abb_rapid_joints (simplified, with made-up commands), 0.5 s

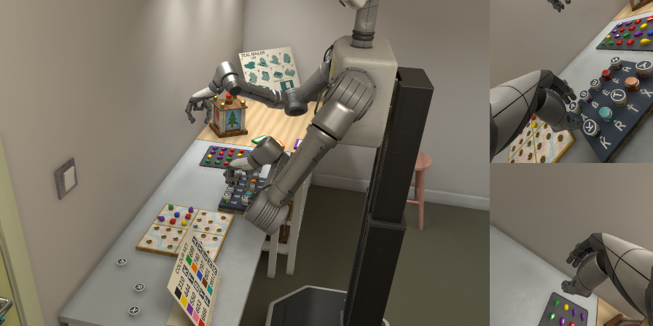R joints 24 37 -24 114 23 -86 40, 639 -281 252, 0 0 -100, 100 0 0, 39, tips 14 23 134, 25 78 135, 7 78 136, -11 44 71. L joints 28 23 -84 116 -11 -82 76, 420 -45 105, 8 -3 -100, -94 34 -8, 42, tips 13 -20 136, 26 -79 136, 7 -78 136, -11 -43 71. Torso joints 877. Base. Camera 159 1407 990, 14 -87 -47, -98 -19 4
T_ROB_R: MoveAbsJ [24.3,36.8,-23.8,114.4,23.3,-86.3,39.6], v10, fine, tool0;
T_ROB_R: g_MoveTo 39.2;
T_ROB_R: Set_thumb [14.0,22.9,133.8];
T_ROB_R: Set_index [25.3,78.0,135.4];
T_ROB_R: Set_middle [7.1,78.5,135.6];
T_ROB_R: Set_ring [-10.8,43.5,70.9];
T_ROB_L: MoveAbsJ [28.0,23.2,-83.6,115.9,-11.2,-81.9,75.9], v10, fine, tool0;
T_ROB_L: g_MoveTo 42.0;
T_ROB_L: Set_thumb [13.5,-20.3,135.6];
T_ROB_L: Set_index [26.0,-78.7,135.7];
T_ROB_L: Set_middle [7.3,-78.4,135.7];
T_ROB_L: Set_ring [-10.8,-43.4,71.4];
Set_torso [876.7];
Set_base [0.0,0.0,0.0];

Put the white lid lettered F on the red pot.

T_ROB_R: MoveAbsJ [24.2,36.9,-23.8,114.4,23.3,-86.3,39.6], v10, fine, tool0;
T_ROB_R: g_MoveTo 39.4;
T_ROB_R: Set_thumb [13.7,22.6,133.9];
T_ROB_R: Set_index [25.4,78.0,135.4];
T_ROB_R: Set_middle [7.0,79.0,135.5];
T_ROB_R: Set_ring [-10.8,43.5,71.0];
T_ROB_L: MoveAbsJ [33.6,33.5,-75.7,116.1,1.2,-72.6,71.6], v300, fine, tool0;
T_ROB_L: g_MoveTo 39.5;
T_ROB_L: Set_thumb [14.4,-23.1,134.7];
T_ROB_L: Set_ring [-10.8,-43.8,71.6];
Set_base [-0.1,0.1,0.0];
